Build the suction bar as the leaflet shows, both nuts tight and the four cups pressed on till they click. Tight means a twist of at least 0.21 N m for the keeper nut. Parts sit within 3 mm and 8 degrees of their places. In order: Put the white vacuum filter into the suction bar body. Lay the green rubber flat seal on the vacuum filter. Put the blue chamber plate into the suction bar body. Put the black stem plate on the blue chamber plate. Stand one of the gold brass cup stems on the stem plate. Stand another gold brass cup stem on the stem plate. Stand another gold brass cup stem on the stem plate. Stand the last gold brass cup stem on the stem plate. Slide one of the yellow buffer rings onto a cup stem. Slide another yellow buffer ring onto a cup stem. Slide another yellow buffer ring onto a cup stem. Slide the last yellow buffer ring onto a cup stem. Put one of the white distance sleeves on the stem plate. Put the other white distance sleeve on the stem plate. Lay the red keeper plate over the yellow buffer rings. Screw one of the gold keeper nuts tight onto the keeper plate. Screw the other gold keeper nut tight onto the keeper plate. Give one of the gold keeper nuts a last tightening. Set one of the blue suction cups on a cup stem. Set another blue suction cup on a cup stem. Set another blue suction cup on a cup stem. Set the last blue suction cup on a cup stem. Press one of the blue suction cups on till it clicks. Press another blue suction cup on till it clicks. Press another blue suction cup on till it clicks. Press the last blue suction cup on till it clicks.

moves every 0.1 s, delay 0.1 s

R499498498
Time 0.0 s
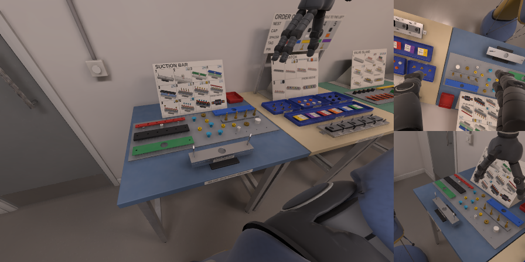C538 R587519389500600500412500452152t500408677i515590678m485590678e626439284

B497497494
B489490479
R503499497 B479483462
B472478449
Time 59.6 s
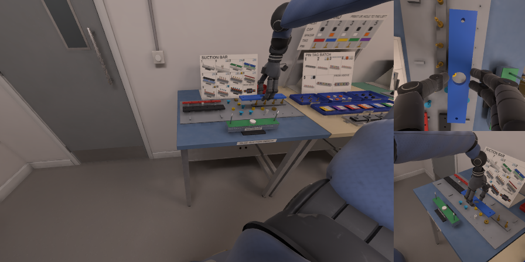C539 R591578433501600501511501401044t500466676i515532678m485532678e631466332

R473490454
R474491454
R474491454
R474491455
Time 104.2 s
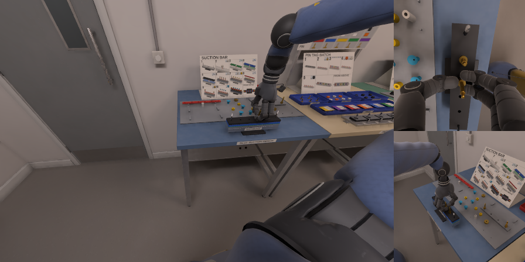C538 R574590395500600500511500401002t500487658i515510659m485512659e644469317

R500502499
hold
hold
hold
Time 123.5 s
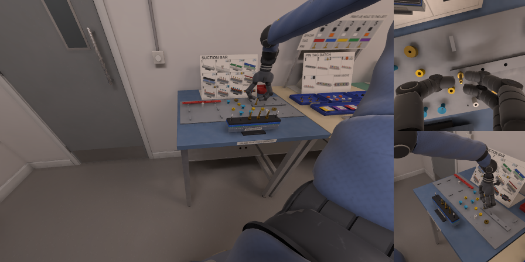C539 R593595452501600500599499484015t500480658i515518660m485518660e615466348

R500517499
R499512498
R499506498
hold
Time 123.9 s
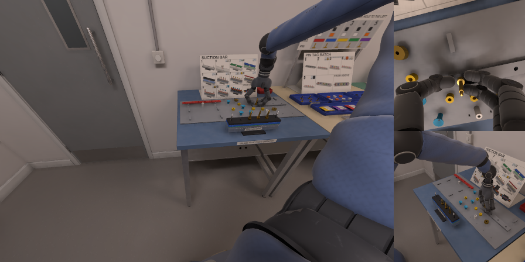C539 R593602452501600500599499484015t500480658i515518660m485518660e617470350

R500499499
Ri500499500m500499500
Rt500502499i500498499m500498499
Rt500503499i500497499m500497499
hold
Rt500502499i500498499m500498499
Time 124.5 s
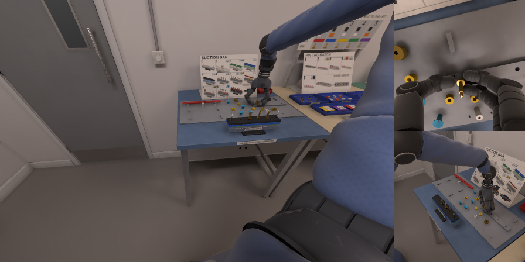C539 R593603453500600500599500484012t500482657i515517659m485517659e617470350

Rt500502500i500498500m500498500
Rm500498500
hold
hold
Rm500499500
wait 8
R499497498
R499494498
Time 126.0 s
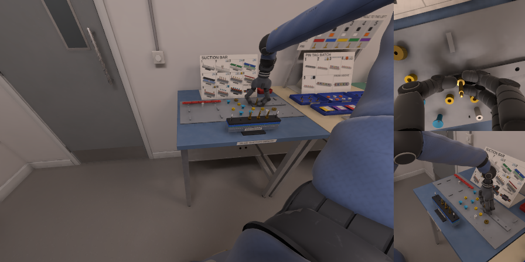C539 R593603452500600500599500484007t500484657i515514659m485514659e617470350

R500493499
R500493499
Ri500499500m500499500
Rt500502501i500498501m500498501
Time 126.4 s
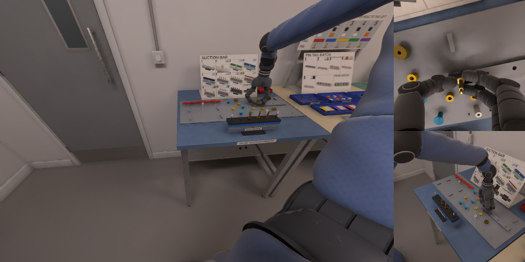C539 R593601452500600500599500484007t500485657i515514659m485514659e617469350

Rt500504501i500497501m500496501
Rt500504501i500496501m500496501
Rt500497501i500502501m500502500
Rt500492500i500507500m500508499
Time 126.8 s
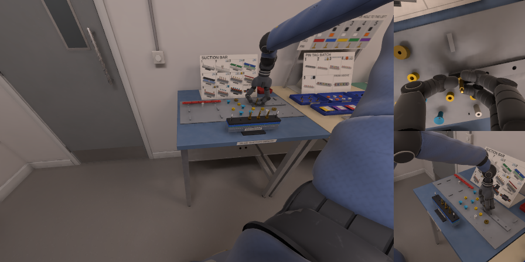C539 R593601452500600500599500484001t500487659i515511660m485511661e617469350

Rm500509500
Rt500496500m500505500
Rm500501500
R500497498
R500496499t500501500
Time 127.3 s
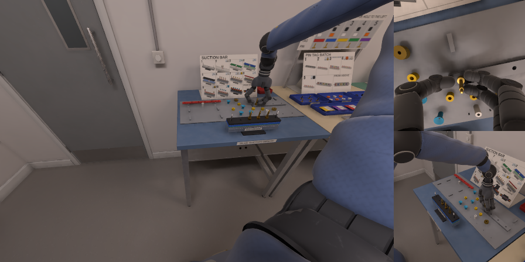C539 R593601452500600500599500484016t500480659i515518660m485519660e617469350

R499491499
R499486499
R500479498
R500475498
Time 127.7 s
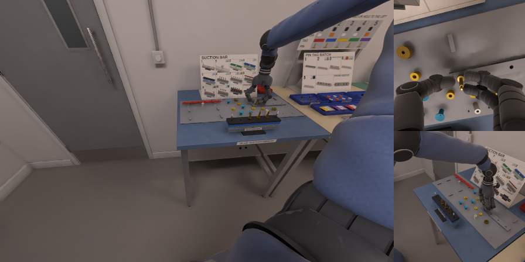C539 R593598452500600500599500484015t500481659i515518660m485518660e616468348

R499478498
R499485499
R500492499500500501500
hold
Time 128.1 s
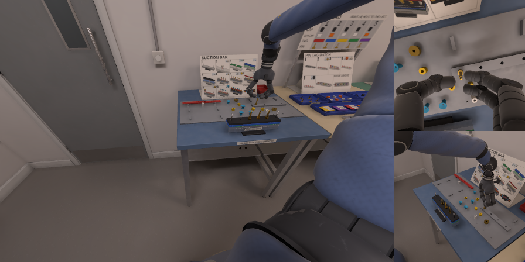C539 R593590452500600500599500484015t500481659i515518660m485518660e615464346

hold
hold
hold
hold
hold
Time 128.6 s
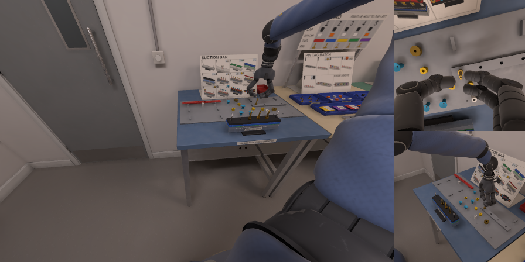C539 R593589452500600500599500484015t500481659i515518660m485518660e615464345

R499500499500500499500
R499504500
R499509499
R500514499
R501518499
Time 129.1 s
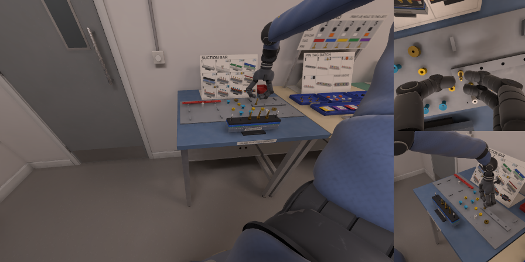C539 R593592452500600500599500484015t500481659i515518660m485518660e615465347

R500520499
R499517498
R499512498
R500506498
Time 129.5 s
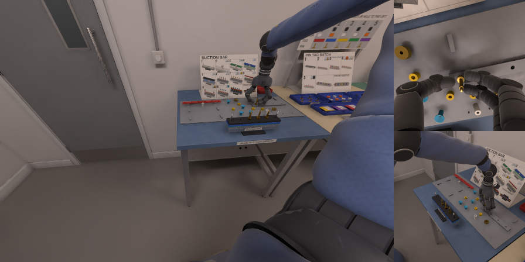C539 R593600452500600500599500484015t500481659i515518660m485518660e616469349

R500502498
hold
R500499499500499500500
Rt500499500
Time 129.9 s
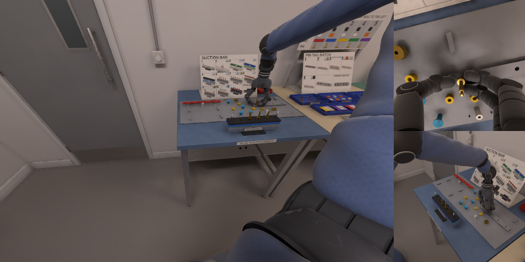C539 R593602452500600500599500484015t500481658i515518660m485518660e617470350

hold
Rt500503500i500496500m500496500
Rt500504500i500495500m500495500
R499499499500501500500
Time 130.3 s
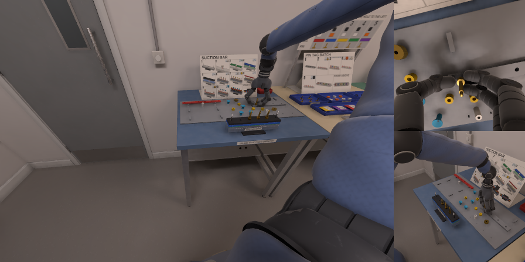C539 R593602453500600500599500485012t500482658i515516660m485517660e617470350

Rt500503500i500495500m500495500
Rt500498500i500496500m500500501
Ri500496500m500501500
Ri500495500
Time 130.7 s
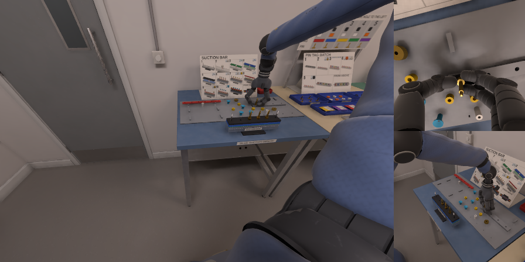C539 R593602453500600500599500484006t500484658i515511660m485514660e617470350

Rt500502500i500501500m500499500
Rt500504499i500500499m500497499
Rt500505499i500500499m500496499
Rt500503499
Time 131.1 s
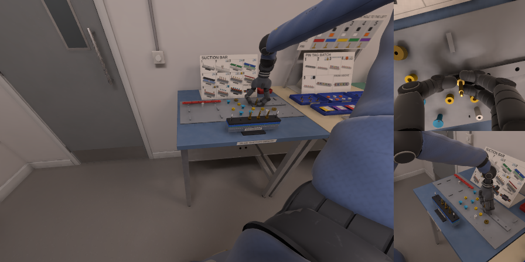C539 R593603453500600500599500484004t500485658i515509659m485514660e617470350

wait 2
Rt500503499i500498500m500495499
hold
R500496498
R500494499
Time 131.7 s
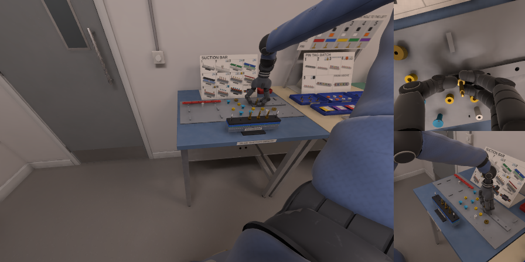C539 R593602453500600500599500484002t500486658i515508659m485513660e616470350

R499493499
R499493499
hold
hold
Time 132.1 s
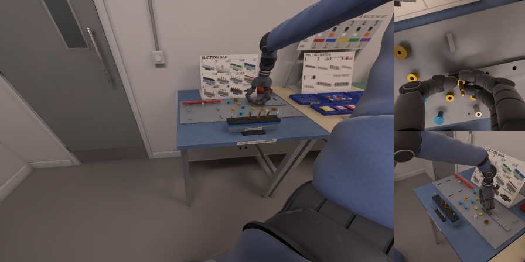C539 R593601452500600500599500484002t500486658i515508659m485512660e616469350

hold
R499495499t500504498i500498499m500495497
R499493498
R495494498
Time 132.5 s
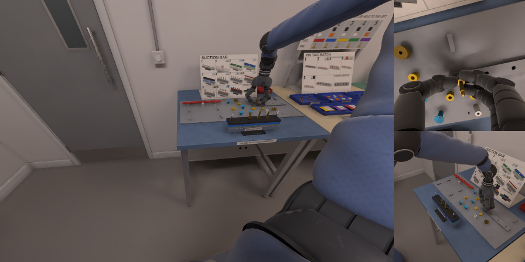C539 R593600452500600500599500484002t500486658i515508659m485512660e616469349

R491497498
R493503498
R497507498
R500505499
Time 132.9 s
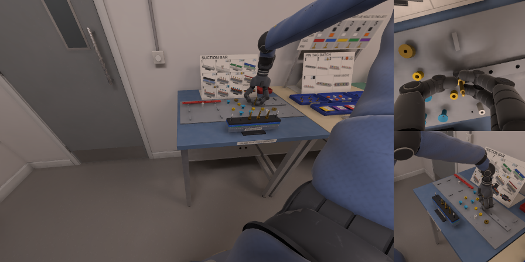C539 R591600452500600500599500484001t500486657i515507659m485512660e615468350

hold
hold
hold
R500502499
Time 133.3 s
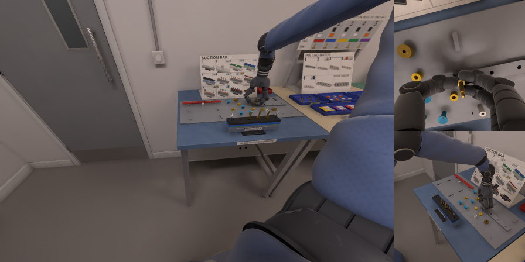C538 R591601452500600500599500484000t500486657i515507659m485512659e615469350

hold
hold
R500502498
hold
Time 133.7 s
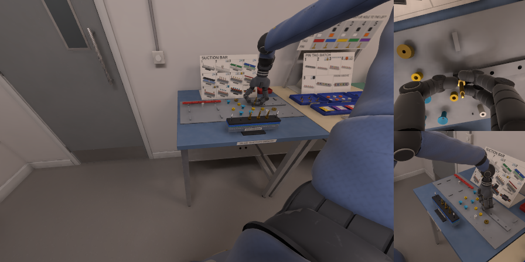C538 R591601452500600500599500484000t500486657i515507658m485511659e615469351

hold
R500497498
R499492497
R496486493501503500500e504500497
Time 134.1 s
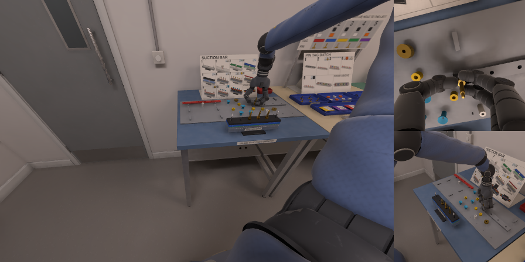C539 R591601452500600500599500484000t500486657i515507659m485512659e615469350

R492480488501506500500t500501500m500497499e506497492
R486480477500512500500e509496489
R480481469500518500500e513497486
R477482463500522500500t500502500m500496499
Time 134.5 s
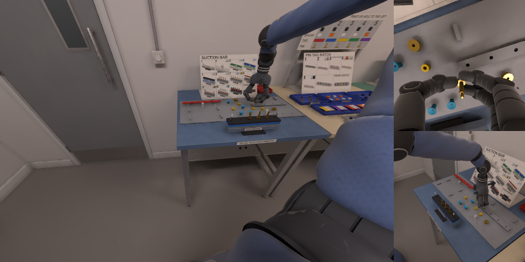C539 R586594445500600500596500471001t500486658i515507659m485512660e619466345

R475481460499523500500t500503499
R473480459499524500500
R473480459499524500500m500496498
R473481459499524500500
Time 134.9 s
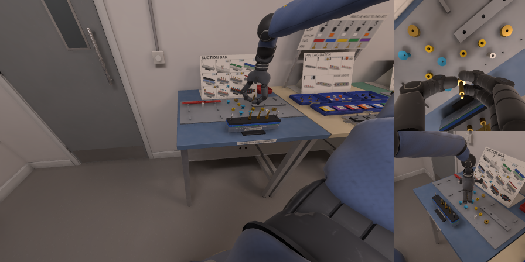C539 R574585426501600501577500436001t500486658i515507659m485512660e628463333

R473481459499525500500
R473482458499525500500
R473483458499524501500
R473487459499524501500
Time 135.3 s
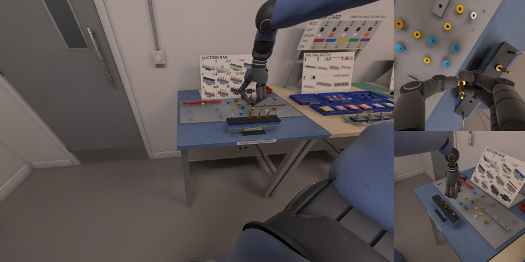C538 R564578411501600501552501415001t500486658i515507659m485512660e631462327

R474493460499524501500
R478502466499520500500
R482509473499516500500
R488518482498512501500
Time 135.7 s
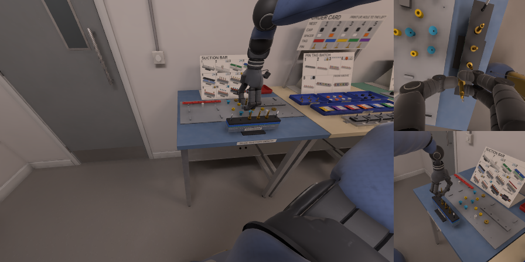C538 R555577396501600501523501403001t500486658i515507659m485512660e635463324

R493523489499508501500
R497521493499505500500
R498513496t500502499i500500501
R498505497500501501500
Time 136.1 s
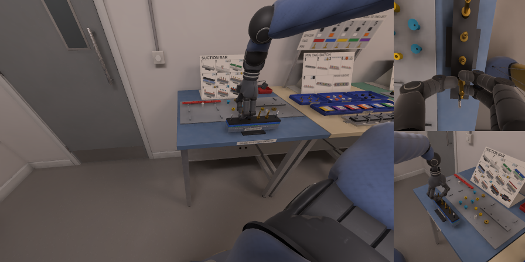C538 R552586392501600500512500401001t500486658i515507659m485512660e635467328

Ri500500499
hold
R500498499
hold
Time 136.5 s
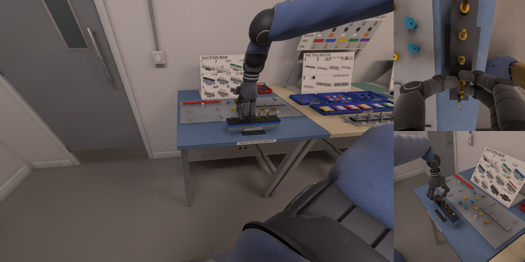C538 R552587391500600500511500401001t500486658i515508659m485512660e637468328

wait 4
R499499499
R499501500
R499502500
R499503499
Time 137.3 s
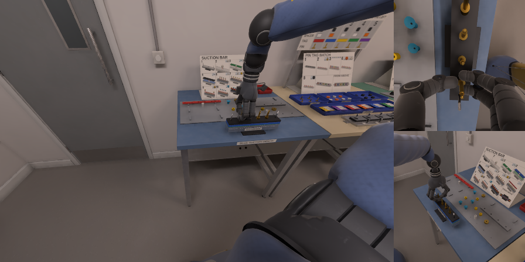C538 R552588392500600500511500401001t500486658i515508659m485512660e636468329

R499503499
R499503499
R500503499
R500498499
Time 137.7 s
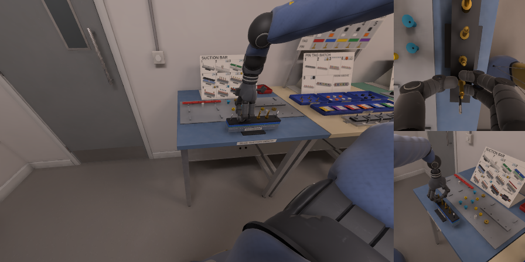C538 R552590392500600500511500401001t500486658i515508658m485511660e636469330

Ri500500501
hold
R499499498
hold
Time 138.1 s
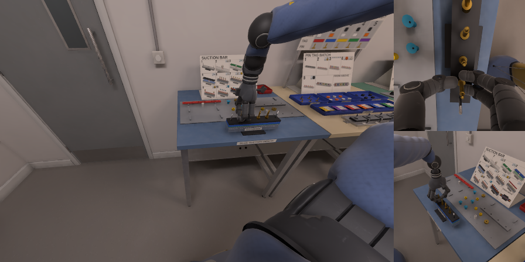C538 R552589392500600500511500401001t500486658i515508659m485511660e636469330

hold
hold
hold
R500499499
R500500499
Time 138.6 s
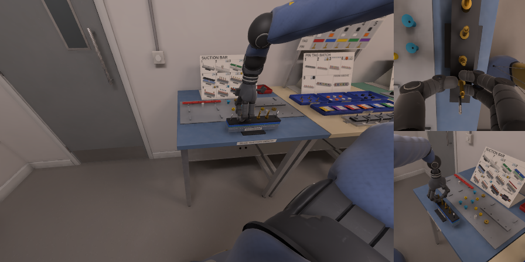C538 R552590392500600500511500401001t500486658i515508659m485511660e636469330

R500501499
R500502499
R500498499
Rt500503499
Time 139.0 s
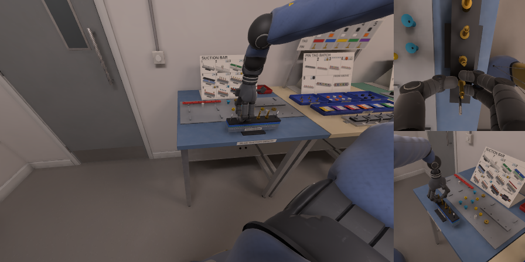C538 R552590392500600500511500401001t500486658i515508659m485511659e636469330

Ri500498499m500497499
hold
hold
hold
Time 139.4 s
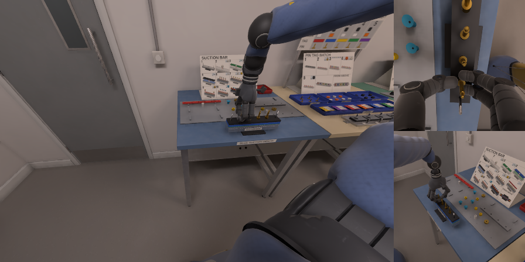C538 R552590392500600500511500401001t500486658i515507659m485511660e636469330

R499495499i500499500m500497499
R499493499
R500494499
hold
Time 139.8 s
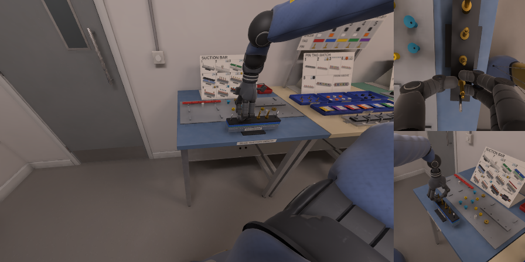C538 R552588392500600500511500401001t500486658i515508659m485511660e636468329

hold
R499498499
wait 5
R499499498
R499499497
R500500497
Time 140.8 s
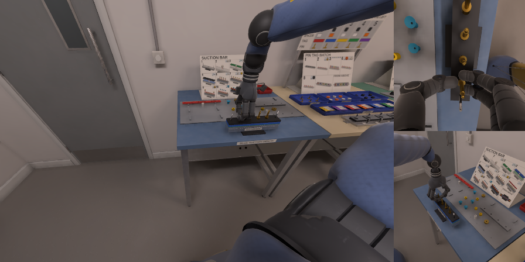C538 R552588392500600500511500401001t500486658i515508659m485512660e636468329

R500502498
R499503499
R499503499
R500502499
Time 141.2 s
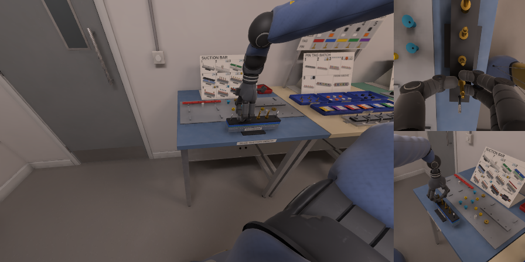C538 R552589392500600500511500401001t500486658i515508659m485512660e636469329

R500503499
hold
R500500498
hold
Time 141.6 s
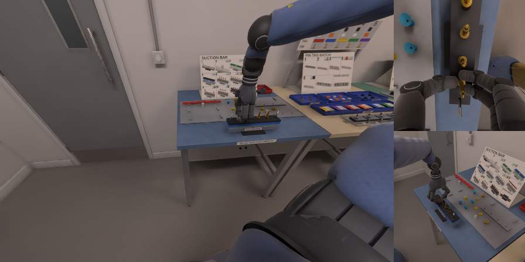C538 R552591392500600500511500401001t500486658i515508659m485511660e636470330

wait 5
Rt500502499m500498499
Rt500501500i500499500m500499500
Rt500499500i500501500m500501500
R499498499t500498500i500502500m500502500
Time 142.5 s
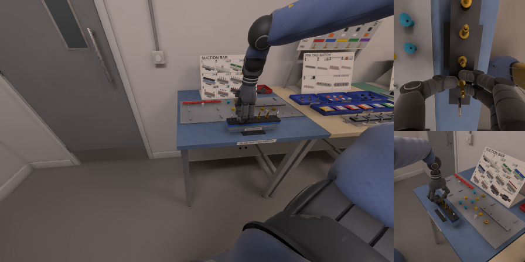C538 R552591391500600500511500401001t500486658i515508660m485512660e637470330

R499497499t500496500i500504500m500504500
R500496499t500495500i500505500m500504500
R500490499t500493500i500513500m500508500
R499484499t500496500i500510500m500506500
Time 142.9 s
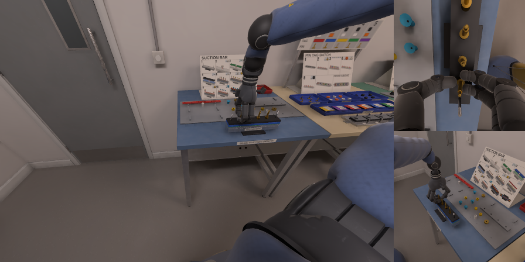C538 R552590392500600500511500401008t500482659i515511660m485515660e637469330

R499475498
R500470499m500501500
R504472505500499499500
R508479512500497499500
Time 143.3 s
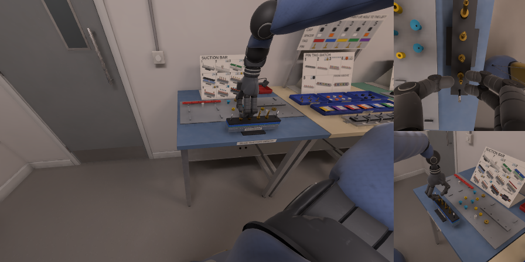C538 R552581392500600500511500401020t500478658i515521660m485521660e636465325

R515489521500495500500
R521496530500493500500
R526502536500492500500
R528506538500491499500
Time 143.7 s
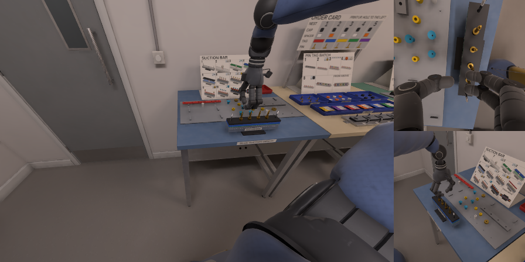C538 R558576401500600500518500402020t500478659i515521660m485521660e634463325

R528512538501491499500
R526517537502491499500
R526520536501491500500
R527521536501491500500
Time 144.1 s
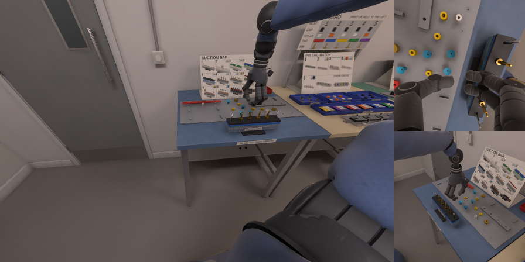C538 R570581418500600499531499405020t500478659i515521660m485521660e632465330

R526521535502491499500
R524520533502492499500
R520518528501493499500
R516516522501495500500
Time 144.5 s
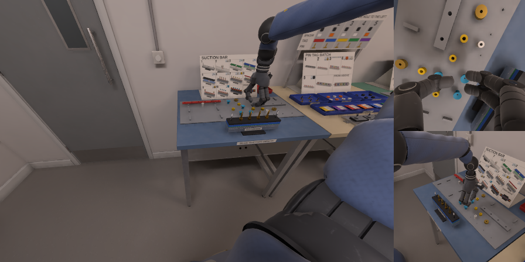C539 R581591434500600499544499410020t500478659i515521660m485521660e629469339

R510513513502496500500
R505509506
R502504501
hold
